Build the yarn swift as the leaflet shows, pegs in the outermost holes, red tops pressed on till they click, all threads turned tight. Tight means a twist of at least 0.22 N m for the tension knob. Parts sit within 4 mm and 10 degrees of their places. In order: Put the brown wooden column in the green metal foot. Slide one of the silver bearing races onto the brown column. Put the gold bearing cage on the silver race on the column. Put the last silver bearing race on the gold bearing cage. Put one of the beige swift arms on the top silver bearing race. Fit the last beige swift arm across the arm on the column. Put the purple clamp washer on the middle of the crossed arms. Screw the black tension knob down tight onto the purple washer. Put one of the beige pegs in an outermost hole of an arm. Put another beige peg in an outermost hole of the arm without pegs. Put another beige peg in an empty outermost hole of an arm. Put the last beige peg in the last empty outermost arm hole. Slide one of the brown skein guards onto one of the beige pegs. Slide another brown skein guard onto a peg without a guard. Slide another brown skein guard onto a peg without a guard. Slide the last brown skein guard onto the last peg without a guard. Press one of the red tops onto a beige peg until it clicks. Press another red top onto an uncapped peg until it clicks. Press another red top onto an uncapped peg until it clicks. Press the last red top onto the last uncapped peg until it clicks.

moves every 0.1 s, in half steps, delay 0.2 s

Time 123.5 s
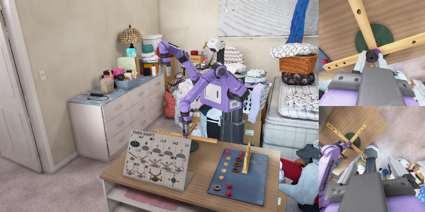C520 R505608729500600500448500586094e546586795 L536707676500600500445500583034e598595687

L502506513
L502510504
L500512500
L500514500
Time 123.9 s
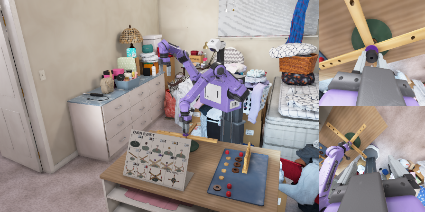C520 R505608729500600500449500586094e546586795 L537708680499600500445500583034e597595689

L500514500
L500514500
L500512500
L500508500
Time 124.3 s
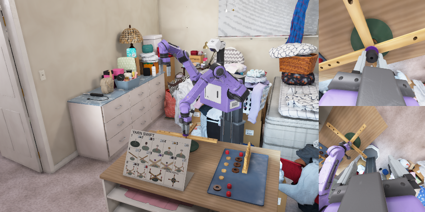C520 R505608729500600500449500586094e546586795 L537711680500600500445500583034e596597689

hold
hold
hold
L500504500499544499500
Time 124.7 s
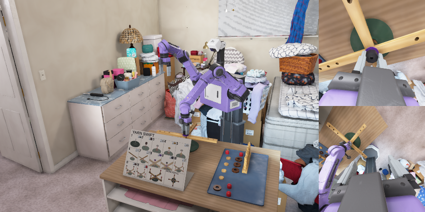C520 R505608729500600500448500586094e546586795 L537712680500600500445500583034e595597689

L500504500499588499500
L500504500500616500500
L500504500500622500500
L500504500499624499500
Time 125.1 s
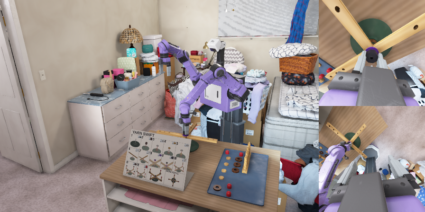C520 R505608729500600500448500586094e546586795 L537712680500600500486500599034e597598683

L500504500500624500500e514524437
L500504500500624500500
L500504500500624500500
L500504500500626500500
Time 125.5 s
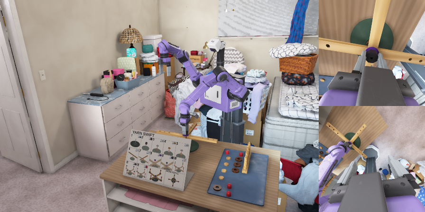C520 R505608729500600500449500586094e546586795 L537712680500600500561500579034e599601672

L500504500499626501500
L500504500499624501500e513538447
L500504500500624500500
L500504500500624500500
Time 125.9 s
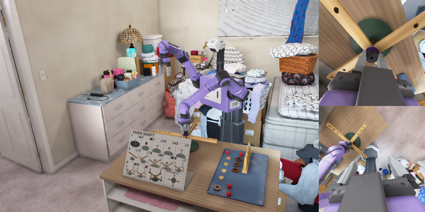C520 R505608729500600500449500586094e546586795 L537712680500600500599500511034e602607662

L500504500500624500500
L500504500500624500500
L500504500501624501500e512544460
L500504500501624501500
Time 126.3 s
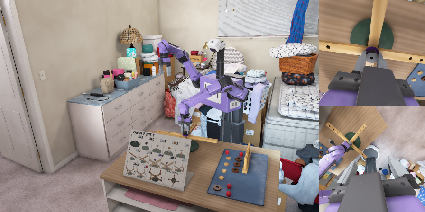C520 R505608729500600500449500586094e546586795 L537712680501600500577499437034e604614654

L500504500501624501500
L500504500500624500500e510544471
L500504500500624500500
L500504500501624501500
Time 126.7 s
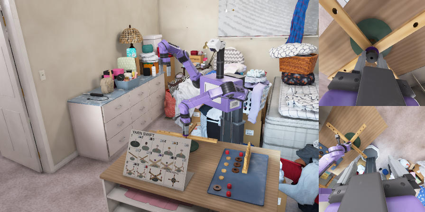C520 R505608729500600500448500586094e546586795 L537712680500600499509499400034e606622648

L500502500500618500500
L500502500500580500500
L500502500500538500500
hold
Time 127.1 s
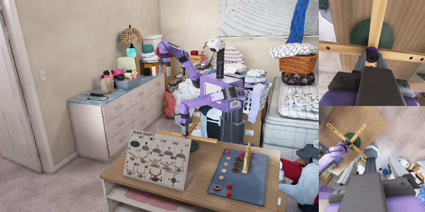C520 R505608729500600500448500586094e546586795 L537712680500600500440500420034e607627645

hold
hold
L500502500500500500513
hold
hold
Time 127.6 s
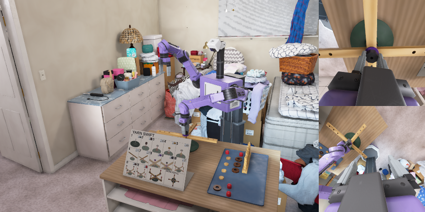C520 R505608729500600500448500586094e546586795 L537712680500600499438500421034e607628645

hold
L500500500500478500500e501502499
L500500500501438501500
L500500500501402501500
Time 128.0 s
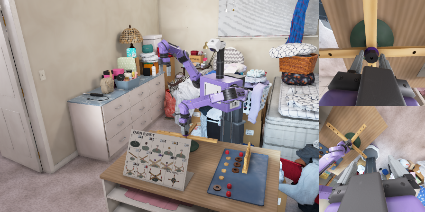C520 R505608729500600500449500586094e546586795 L537712680500600499439500421047e607628645

L500500500500386500500
L500500500500382500500e491464522
L500500500500382500500
L501500501500384500500
